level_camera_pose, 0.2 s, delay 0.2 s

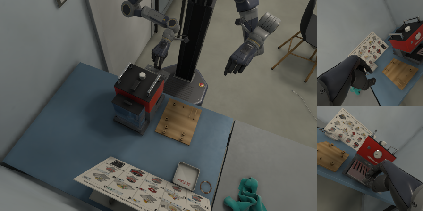R 36 933 761, -18 90 -39, -44 -43 -79, 0, tips 15 40 124, 24 55 125, 5 56 125, -10 43 56, -22 42 51. L 332 723 572, -18 96 -19, 65 26 71, 6, tips 15 -32 124, 16 -62 126, 7 -44 74, -10 -40 66, -21 -39 59. Base. Camera 1068, 3 88 48, 100 -4 0
R509733440482590461456457421000t500500500i500500500m500500500r500500500l500500500 L583681393482596481565526571006t500500500i500500500m500500500r500500500l500500500 B500500500

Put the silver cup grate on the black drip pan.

R509745440482591461456458421000t503515495i498492497m500491495r500499500 L583681393482596481566526571006
